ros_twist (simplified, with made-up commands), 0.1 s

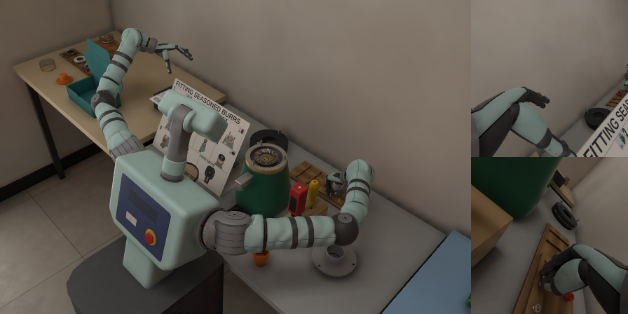R 649 -222 28, 1 0 -100, 27 96 0, 2, tips 13 32 104, 20 46 105, 6 47 105. L 538 484 313, 14 -60 -79, -89 27 -36, 81, tips 13 10 103, 18 -89 104, 3 -89 105. Base. Camera -411 -784 1193, 53 53 -66, 71 -70 1

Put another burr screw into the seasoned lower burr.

right_twist: {linear: {x: 0.000, y: 0.000, z: 0.000}, angular: {x: 0.00, y: 0.00, z: 0.00}}
right_gripper: {position: 0.000}
right_thumb: {thumb_x: 0.000, thumb_y: 0.000, thumb_z: 0.000}
right_index: {index_x: 0.000, index_y: 0.000, index_z: 0.000}
right_middle: {middle_x: 0.000, middle_y: 0.000, middle_z: 0.000}
left_twist: {linear: {x: 0.000, y: 0.000, z: 0.000}, angular: {x: 0.00, y: 0.00, z: 0.00}}
left_gripper: {position: 0.081}
left_thumb: {thumb_x: 0.000, thumb_y: 0.000, thumb_z: 0.000}
left_index: {index_x: 0.000, index_y: 0.000, index_z: 0.000}
left_middle: {middle_x: 0.000, middle_y: 0.000, middle_z: 0.000}
cmd_vel: {linear: {x: 0.000, y: 0.000}, angular: {z: 0.00}}
